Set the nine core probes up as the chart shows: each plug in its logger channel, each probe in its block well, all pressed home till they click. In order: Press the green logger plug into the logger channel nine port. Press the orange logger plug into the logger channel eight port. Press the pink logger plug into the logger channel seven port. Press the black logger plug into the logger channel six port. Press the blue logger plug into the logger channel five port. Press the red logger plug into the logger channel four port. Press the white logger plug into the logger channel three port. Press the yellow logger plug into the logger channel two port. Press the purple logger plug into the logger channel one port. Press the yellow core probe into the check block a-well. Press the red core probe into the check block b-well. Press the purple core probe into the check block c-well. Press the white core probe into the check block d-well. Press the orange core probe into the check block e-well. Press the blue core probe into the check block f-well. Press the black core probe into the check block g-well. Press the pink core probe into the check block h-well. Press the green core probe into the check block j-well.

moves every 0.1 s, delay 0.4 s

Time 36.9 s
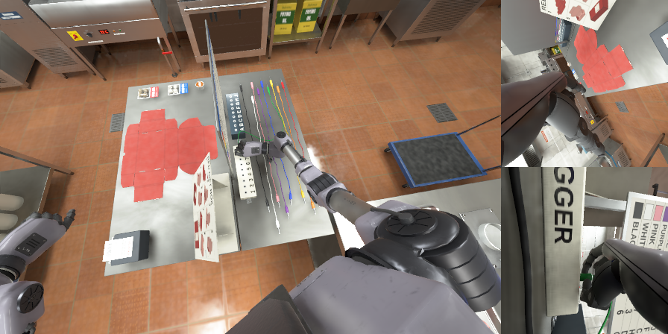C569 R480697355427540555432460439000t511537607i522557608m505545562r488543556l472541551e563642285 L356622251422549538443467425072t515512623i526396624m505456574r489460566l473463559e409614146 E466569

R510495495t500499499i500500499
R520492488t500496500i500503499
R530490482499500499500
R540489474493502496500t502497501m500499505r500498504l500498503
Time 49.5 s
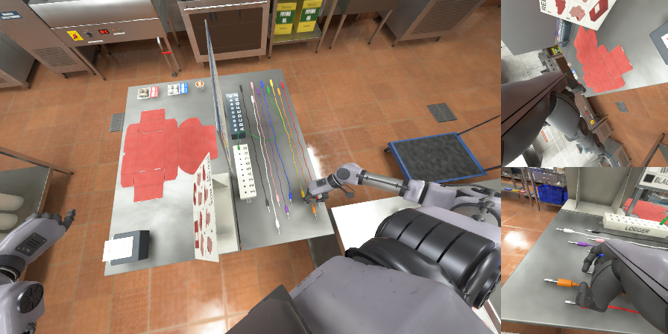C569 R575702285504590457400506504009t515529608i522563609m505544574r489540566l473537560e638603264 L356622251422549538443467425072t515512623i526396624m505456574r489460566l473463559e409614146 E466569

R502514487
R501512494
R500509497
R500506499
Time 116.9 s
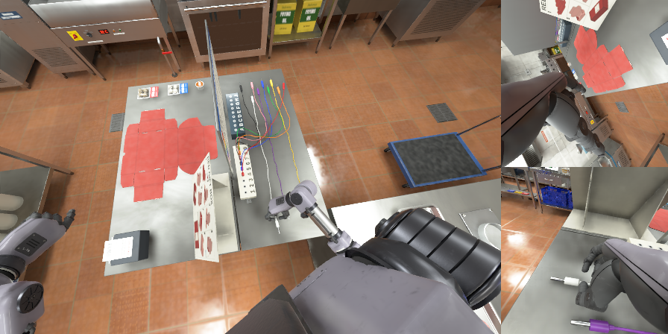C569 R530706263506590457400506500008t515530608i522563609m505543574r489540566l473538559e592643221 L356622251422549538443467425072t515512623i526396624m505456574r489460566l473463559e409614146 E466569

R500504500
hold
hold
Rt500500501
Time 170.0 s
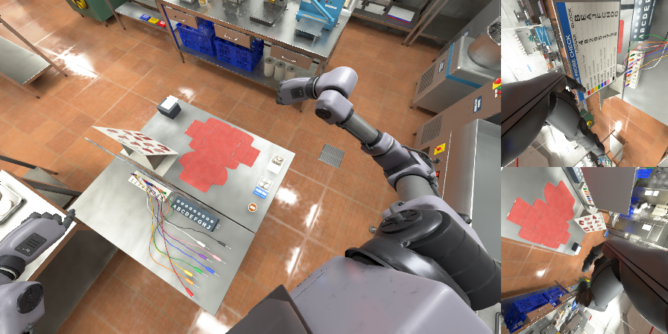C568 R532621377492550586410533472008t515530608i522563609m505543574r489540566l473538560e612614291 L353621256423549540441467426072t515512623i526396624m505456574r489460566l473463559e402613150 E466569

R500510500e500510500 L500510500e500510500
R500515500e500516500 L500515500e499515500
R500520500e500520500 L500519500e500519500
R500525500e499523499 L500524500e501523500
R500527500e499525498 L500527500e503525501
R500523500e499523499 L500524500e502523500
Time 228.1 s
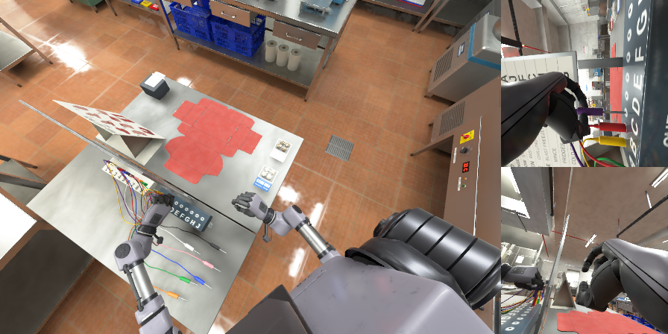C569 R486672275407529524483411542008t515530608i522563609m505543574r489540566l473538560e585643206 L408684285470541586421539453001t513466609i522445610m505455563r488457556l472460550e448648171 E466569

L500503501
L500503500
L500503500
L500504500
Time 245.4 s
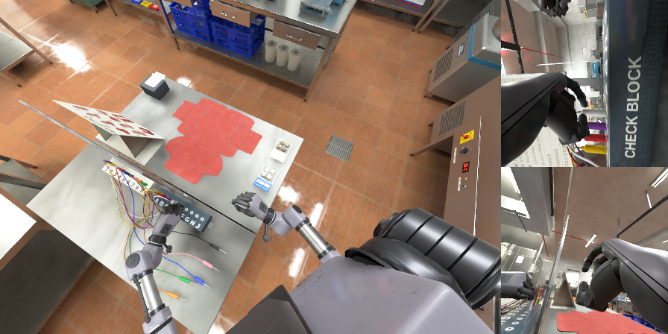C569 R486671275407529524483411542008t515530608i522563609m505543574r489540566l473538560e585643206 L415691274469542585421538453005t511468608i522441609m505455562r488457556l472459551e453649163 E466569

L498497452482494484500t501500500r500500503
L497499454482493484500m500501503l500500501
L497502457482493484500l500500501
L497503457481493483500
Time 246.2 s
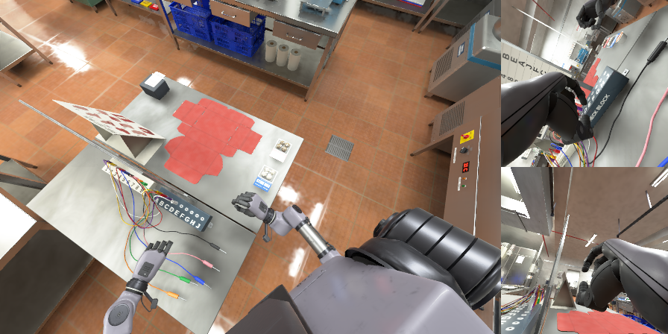C569 R486672275407529524483411542008t515530608i522563609m505543574r489540566l473538560e585643206 L415689232485585551448537423009t515470608i522437610m505457574r489460566l473463559e441625124 E466569

L495511463482494484500
L496512464482494484500
L496515466481494483500
L496517468481494484500
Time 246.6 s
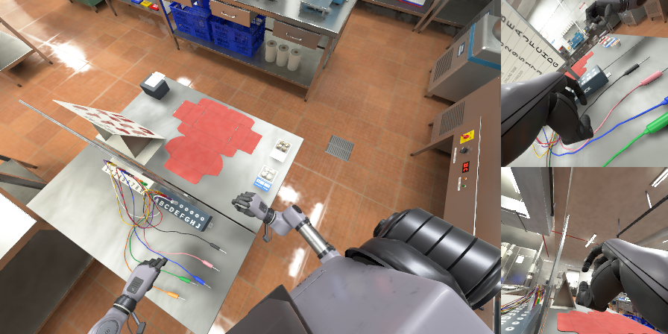C569 R486672275407529524483411542008t515530608i522563609m505543574r489540566l473538560e585643206 L415692213505597524464524410009t515470608i522437610m505457574r489460566l473463559e429608118 E466569

L497519474484495486500
L497519481488496490500
L499517489493498494500
L500515493
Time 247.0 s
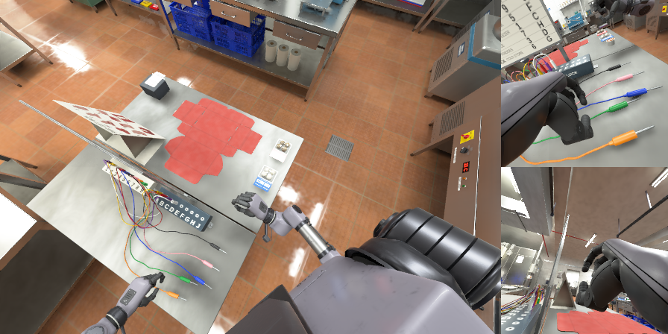C569 R486672275407529524483411542008t515530608i522563609m505543574r489540566l473538560e585643206 L414698197528596500477506403009t515470608i522437610m505457574r489460566l473463559e424603119 E466569

L500510497499500500500
L499506499
hold
hold
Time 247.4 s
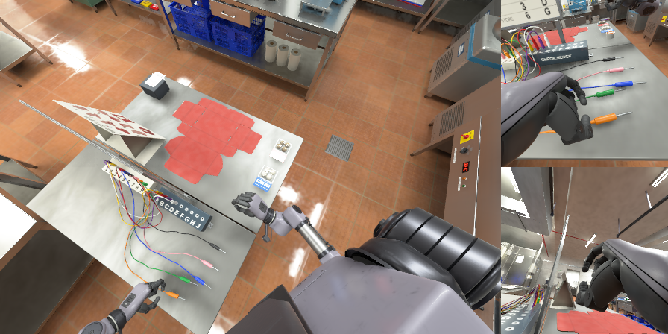C569 R486672275407529524483411542008t515530608i522563609m505543574r489540566l473538560e585642205 L414705189541590488482495402009t515470608i522437610m505457574r489460566l473463559e428613122 E466569

hold
L507506496500494500500
L514513492500488500500
L516516492500491500500
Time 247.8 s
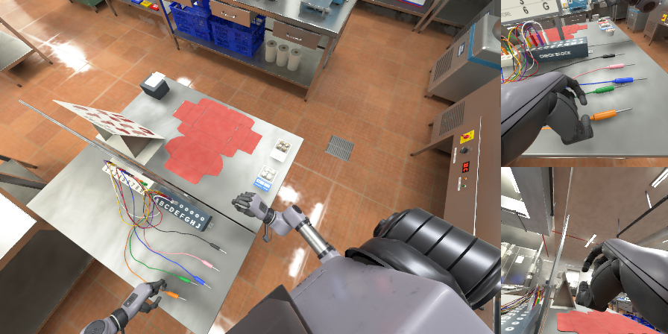C569 R486672275407529524483411542008t515530608i522563609m505543574r489540566l473538560e585642206 L413708189541590487482494402009t515470608i522437610m505457574r489460566l473463559e430616123 E466569

L511514495500497500500
L505512499
L502509499
L501507499
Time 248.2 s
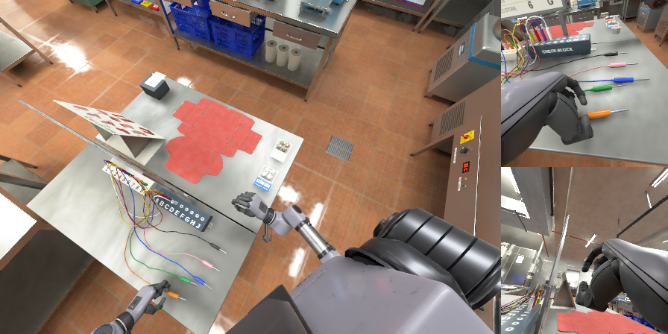C569 R486672275407528524483411542008t515530608i522563609m505543574r489540566l473538560e585643206 L416710187542590490491494401009t515470608i522437610m505457574r489460566l473463559e433615121 E466569

L500504500
hold
hold
hold
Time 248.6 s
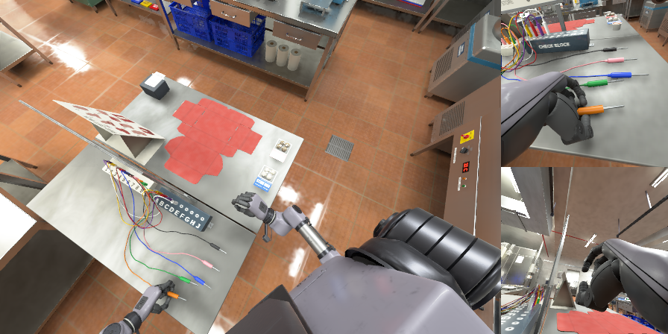C569 R486672275407529524483411542008t515530608i522563609m505543574r489540566l473538560e585643206 L420716186542590492493494400009t515470608i522437610m505457574r489460566l473463559e437619121 E466569

Lt500499500i500502500
Lt500496500i500505500
hold
Lt499496501i499505500
hold
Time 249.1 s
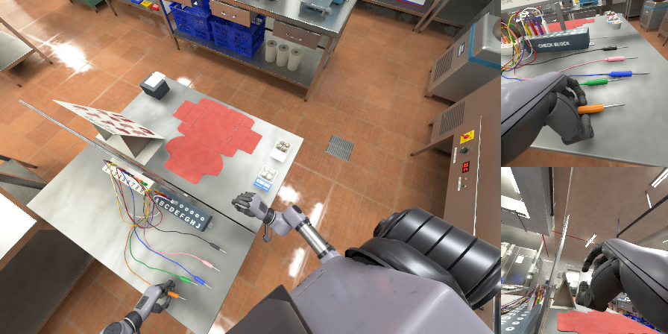C569 R486672275407529524483411542008t515530608i522563609m505543574r489540566l473538560e585642206 L419717186542590492493494400009t516470608i522437610m505457574r489460566l473463559e438620122 E466569

Lt500494497i499508495m500500498r500500499l500500499
Lt502485492i499515489m500500497r500500497l500500497
Lt503478487i498520484m500500497
Lt503482491i499517489m500500497r500500497
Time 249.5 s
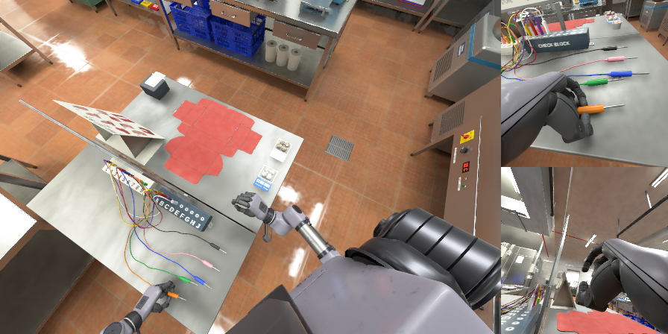C569 R486672275407529524483411542008t515530608i522563609m505543574r489540566l473538560e585643206 L419717186542590492493494400004t516467608i522441610m505457574r489460566l473463559e438620122 E466569

L500498500t503487494i499513493m500500497r500500497l500500498
L499495501t504486493i499514492m500500497l500500498
L497488504t504486493m500500497r500500497l500500498
L496480508t503491496i499510495m500500497r500499497l500499498
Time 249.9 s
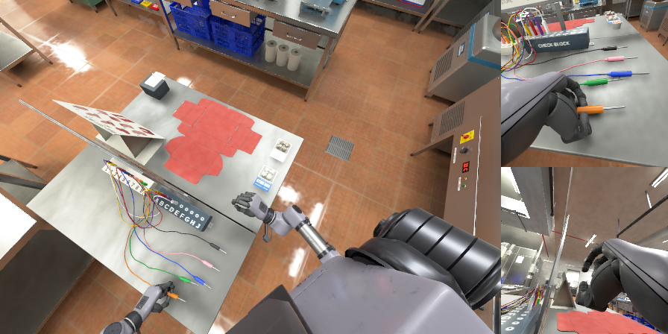C569 R486672275407529524483411542008t515530608i522563609m505543574r489540566l473538560e585642206 L420717186542590492493494400000t515465607i522444608m505456572r489460563l473462557e438620121 E466569

L496473517501500501500i499509495m500500497l500499498
L498468526503501503500m500500497r500499497l500499498
L500464537507504508500m500500497r500499498l500499498
L502464545511506512500
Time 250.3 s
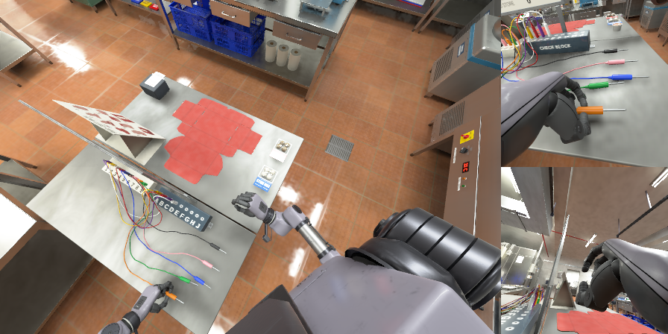C569 R486672275407529524483411542008t515530608i522563609m505543574r489540566l473538560e585643206 L419713187542590491493494400000t514465607i522444608m505456568r489460560l473462554e436618121 E466569

L503468548514507514500t503490495i499511494m500499498r500499499l500499499
L504471551516508516500t504487493i499513492r500499499l500499499
L505474551517509517500t504485492i499515491
L506477551517509518500t505482490i499516489
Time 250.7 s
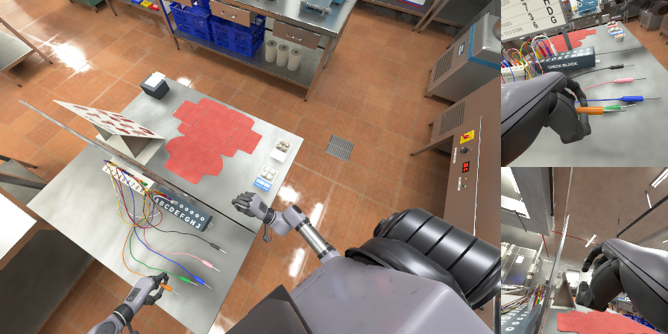C569 R486672275407528524483411542008t515530608i522563609m505543574r489540566l473538560e585643206 L418699200534594496490500401000t514465608i522444609m505456564r488458556l473461552e430610119 E466569

L506480550517509519500t505480489i499518487
L505483548517509519500t506478487i499520485
L505485546518509519500
L505487543518509519500
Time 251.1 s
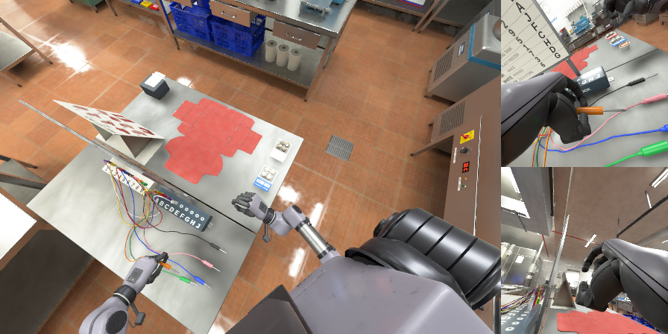C569 R486672275407528524483411542008t515530608i522563609m505543574r489540566l473538560e585643206 L418687222511598516475518405000t514465608i522445609m505455562r488457555l472460551e433616121 E466569

L504489542518509519500
L504492540517509518500
L503494538517509519500
L503497535517509519500
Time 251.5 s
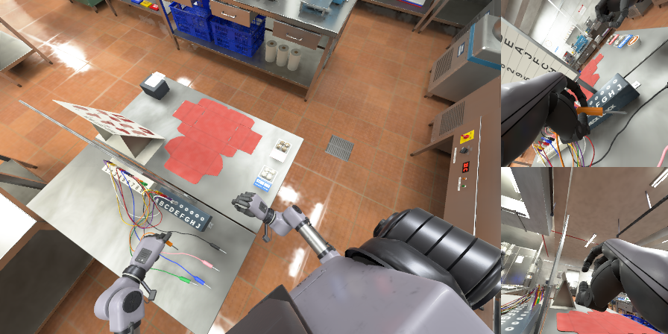C569 R486672275407529524483411542008t515530608i522563609m505543574r489540566l473538560e585642205 L419680241491593537458530414000t513465607i522445608m505455562r488457555l472460551e448634132 E466569

L503500533518509519500
L502502531517509518500
L501505525514508516500
L500506519511506512500
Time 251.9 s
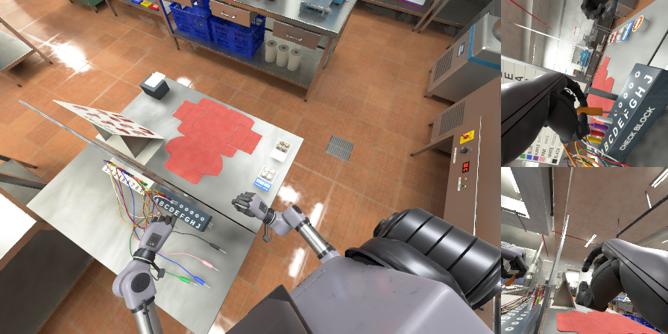C569 R486672275407529524483411542008t515530608i522563609m505543574r489540566l473538560e585643205 L420676261472572564436535432000t512465607i522445608m505455562r488457555l472460551e459645146 E466569

L500509513507504507500
L499511509t507481489i499518487
L499509505t506485492i499514490m500499499r500499499l500499499
L500505502t505490495i499510494
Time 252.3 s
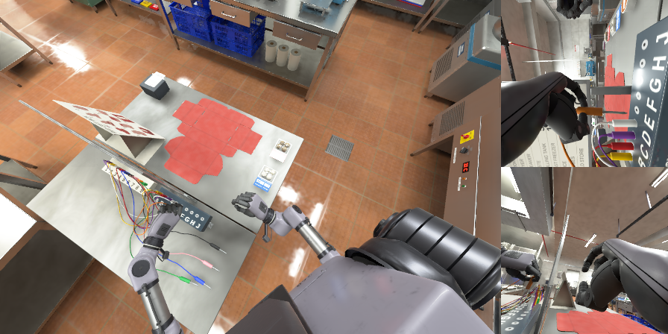C569 R486672275407529524483411542008t515530608i522563609m505543574r489540566l473538560e585642205 L421676274465547581420531448000t512465607i522445608m505455562r488457555l472460551e461649156 E466569

L500503500t505492496i499509495
Lt505491496
Lm500500501r500500501l500500501
hold
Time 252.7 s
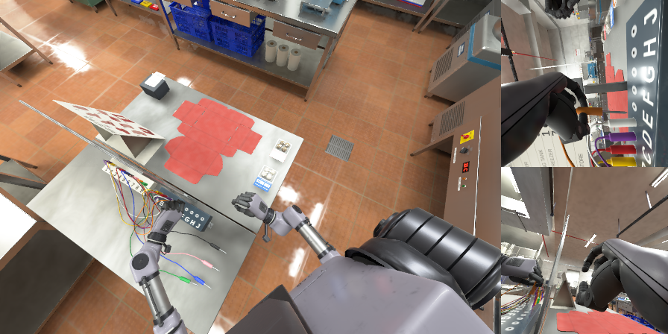C569 R486672275407529524483411542008t515530608i522563609m505543574r489540566l473538560e585642205 L421680278466542584418530452000t513465607i522445608m505455562r488457555l472459550e461650161 E466569

hold
hold
hold
L501501499
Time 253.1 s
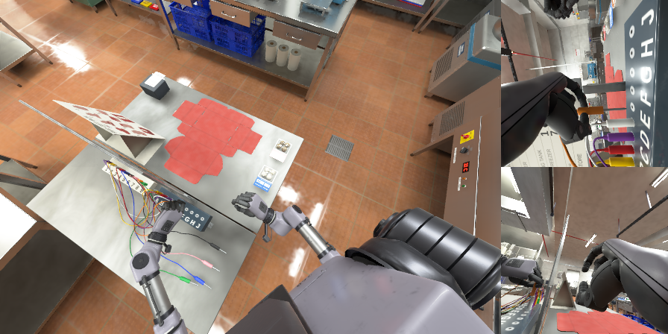C569 R486672275407529524483411542008t515530608i522563609m505543574r489540566l473538560e585643206 L421680278466542584418530451002t515466608i522445609m505454562r488456555l472459550e461650161 E466569

L501502499501500499500
L501503499501500498500
L500504500
hold
hold
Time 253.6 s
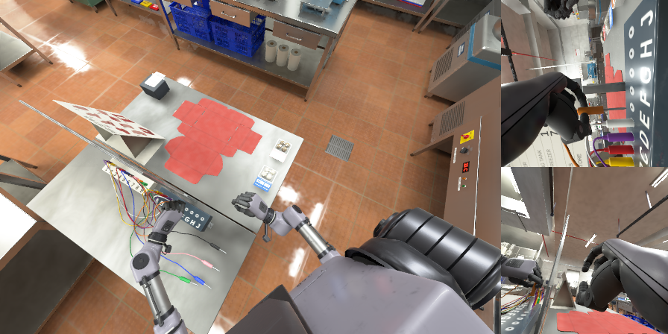C569 R486672275407529524483411542008t515530608i522563609m505543574r489540566l473538560e585643206 L421680278466542584418530452002t515466608i522445609m505454562r488456556l472459551e461650161 E466569

hold
hold
L500501500
L499503501
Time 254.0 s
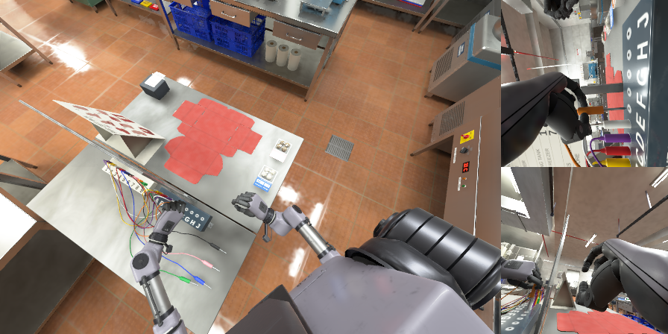C569 R486672275407529524483411542008t515530608i522563609m505543574r489540566l473538560e585643206 L421682278466542584418531452002t515466608i522445609m505454562r488456556l472459551e460650161 E466569

L499503501
L499502500
L500502500
L500502500
L500502500
L500503500
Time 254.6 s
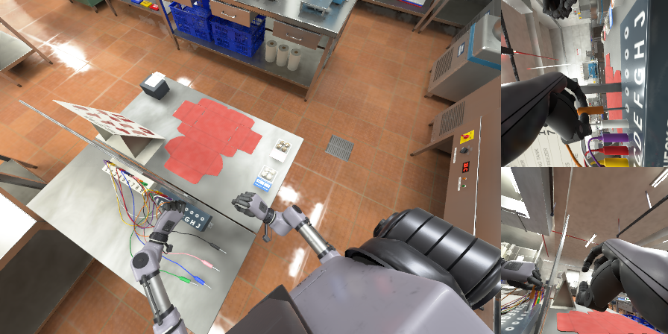C569 R486672275407529524483411542008t515530608i522563609m505543574r489540566l473538560e585643206 L421683278466542584418531452002t515466608i522445609m505454562r488456556l472459551e460650162 E466569

L500503500
L501503500
L501503500
L501503500t502490496r500501500
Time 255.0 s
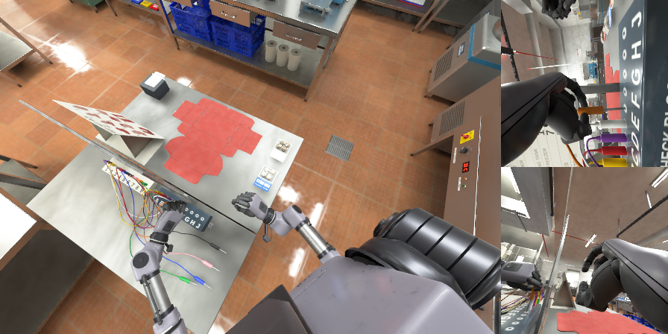C569 R486672275407529524483411542008t515530608i522563609m505543574r489540566l473538560e585643206 L421683278467542584418531452002t515466608i522445609m505454562r488456556l472459551e460650162 E466569

L500503500
L500503500
L500502500
hold
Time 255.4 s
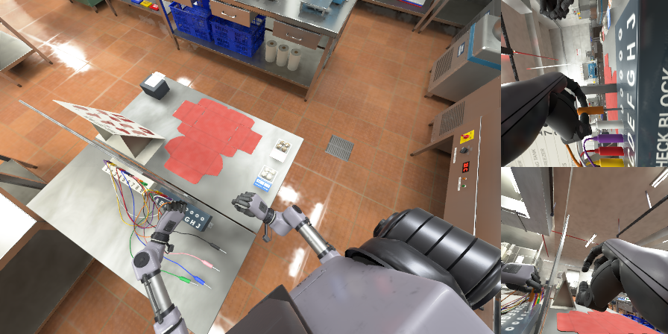C569 R486672275407529524483411542008t515530608i522563609m505543574r489540566l473538560e585643206 L421685278466542584418531452002t515466608i522445609m505454562r488456556l472459551e460650162 E466569

hold
L500502500
L500504500t502491496i499507496
L500505500t502492496
L500505500t502493497
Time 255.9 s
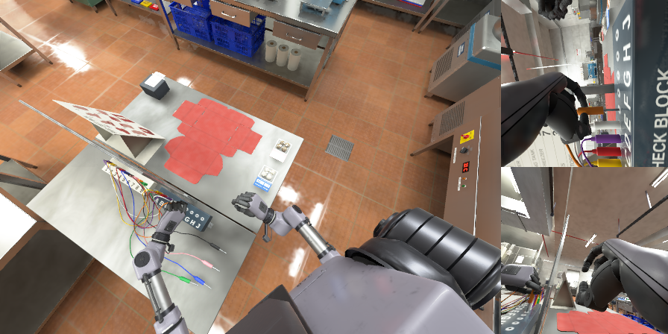C569 R486672275407529524483411542008t515530608i522563609m505543574r489540566l473538560e585643206 L421686278466542584418531452002t514466608i522445609m505454562r488457556l472459551e460650163 E466569

L500505499t503491496i499508495l500501500
L500506498t503490496i499509495
L500505499t503491496i499508495
L500505500t503494498i500506497
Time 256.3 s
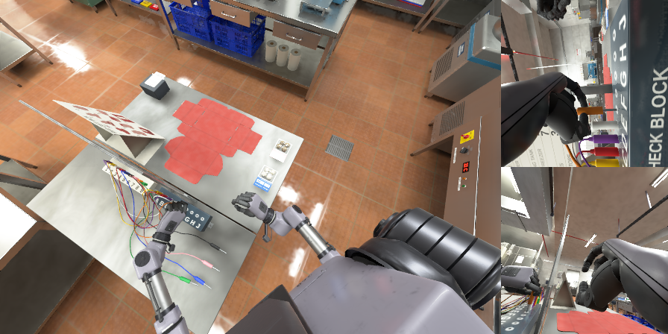C569 R486672275407529524483411542008t515530608i522563609m505543574r489540566l473538560e585643206 L421687278467542584418532452002t513466607i522444609m505454562r488457556l472459551e460650163 E466569

L501506499t503492497i500507496
L501507499t503490496i499509495
L501508499t504489495i499510494
L500507500t504488495i499512493
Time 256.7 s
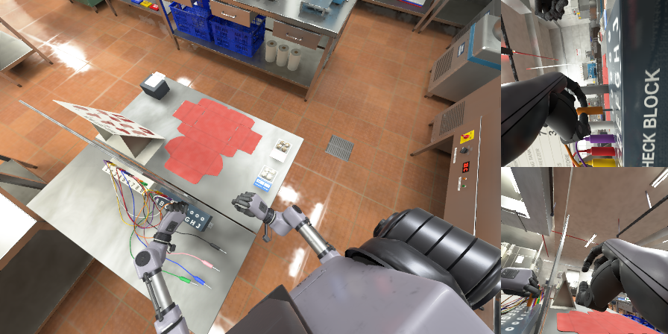C569 R486672275407528524483411542008t515530608i522563609m505543574r489540566l473538560e585643206 L421689278466542584418532452002t513466607i522445609m505454562r488457556l472460551e460650163 E466569

L500507499t505486494i499513492
L501508499t506486494i499514491
L501507499
L501507499
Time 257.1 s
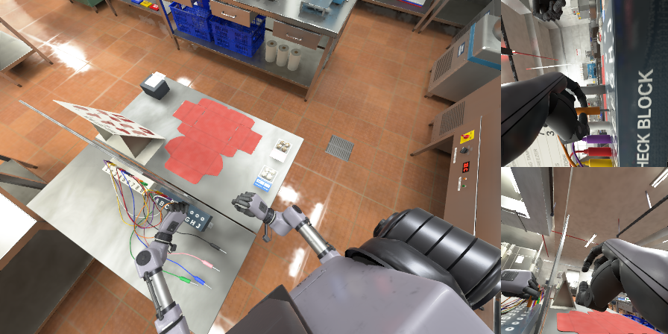C569 R486672275407528524483411542008t515530608i522563609m505543574r489540566l473538560e585643206 L421691278466542584418531452001t512465607i522444609m505454562r488457556l472460551e460650164 E466569

L501507499
L501507500
hold
hold
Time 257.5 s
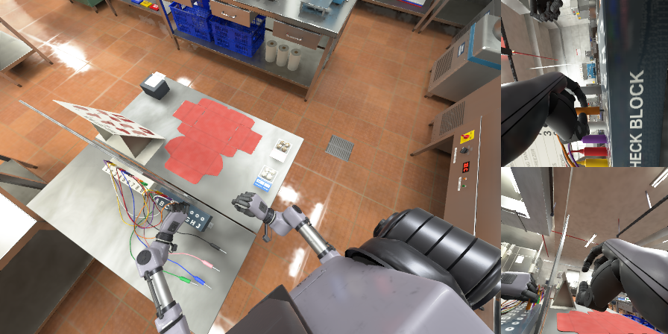C569 R486672275407528524483411542008t515530608i522563609m505543574r489540566l473538560e585643206 L421692278466542584418531452001t512465607i522444609m505454562r488457556l472460551e460650164 E466569

hold
hold
L501503499
L501504499
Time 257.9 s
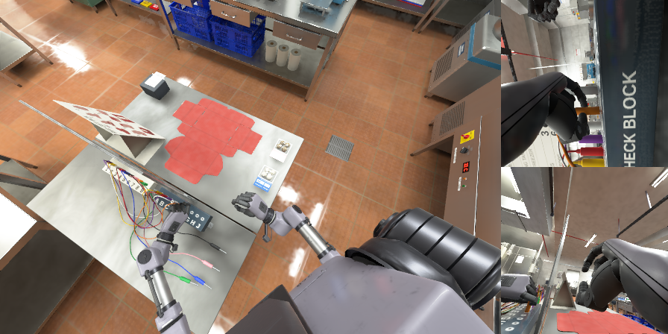C569 R486672275407528524483411542008t515530608i522563609m505543574r489540566l473538560e585643206 L421694278466542584418531452001t512465607i522444609m505454562r488457556l472460551e460650165 E466569

L501505500
hold
L501505499
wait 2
L501502499t504493498i500508496
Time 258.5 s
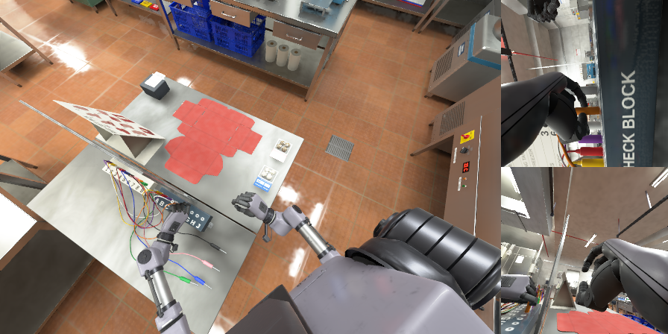C569 R486672275407528524483411542008t515530608i522563609m505543574r489540566l473538560e585643206 L421695278466542584418531452001t512465607i522444609m505454562r488457556l472460551e460650165 E466569

L500500500t501500500i500501500
L500499499t500501500i500499500
L501498498
L501497495t500501500i500499500
L502495490
L504492479t500504500i500496500
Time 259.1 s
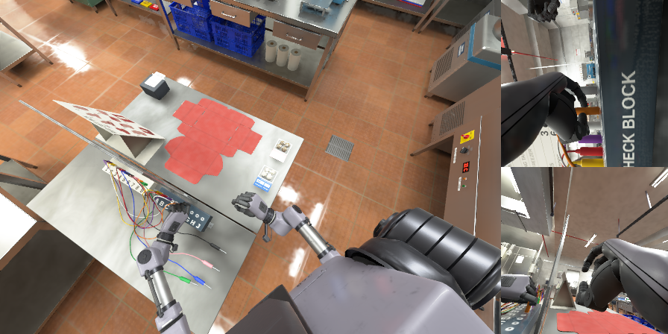C569 R486672275407528524483411542008t515530608i522563609m505543574r489540566l473538560e585643206 L421694278467542584418531452001t512465607i522444609m505454562r488457556l472460551e460650165 E466569

L506490469499499499500t501503500i501496500m500500501r500500501l500500501
L508490458492497493500t502502500i500496500m500501505r500501505l500501504
L509490453486495487500t503501501i500497500m500501506l501502505
L509492454484493484500m500500506r500501505l501502506
